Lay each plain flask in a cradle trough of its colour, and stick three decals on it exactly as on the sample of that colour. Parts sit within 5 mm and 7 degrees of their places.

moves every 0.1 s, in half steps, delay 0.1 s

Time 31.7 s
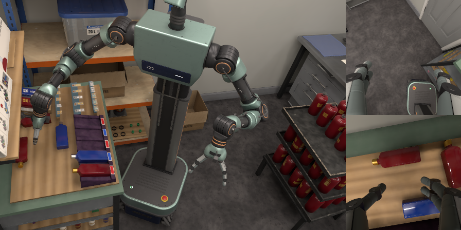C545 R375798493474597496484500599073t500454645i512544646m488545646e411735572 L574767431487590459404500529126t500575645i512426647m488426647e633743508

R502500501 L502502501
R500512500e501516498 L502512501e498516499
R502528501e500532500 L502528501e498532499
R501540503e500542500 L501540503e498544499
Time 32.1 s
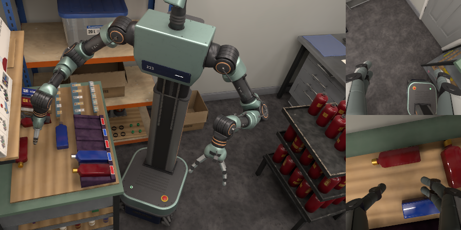C545 R375799493474597496484500599073t500454645i512544646m488545646e411736572 L574768431487590459404500529126t500575645i512426647m488426647e633744508

R501540503e500544500 L501540503e500544500
R501532503e498536499 L501532503e501536498
R502514501 L502514501e501518498
L502502501e498506499
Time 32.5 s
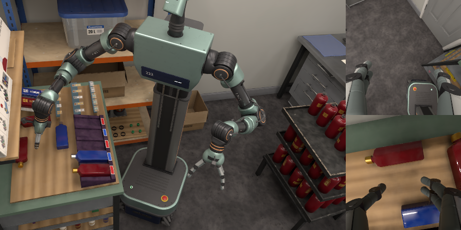C545 R375808493474597496484500599073t500454645i512544646m488545646e411744572 L574777431487590459404500529126t500575645i512426647m488426647e633752508

hold
hold
R496498501508472503500
R492500499513446504500
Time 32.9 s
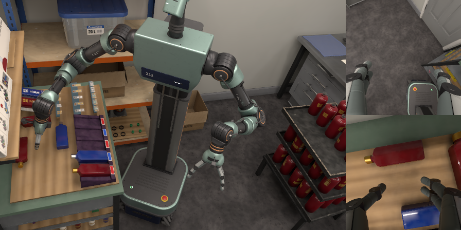C545 R376808493474597496484500599073t500454645i512544646m488545646e411745572 L574777431487590459404500529126t500575645i512426647m488426647e633753508

R492500499517434506500
R492498499516432508500
R492498497516434508500
R492498499519434506500
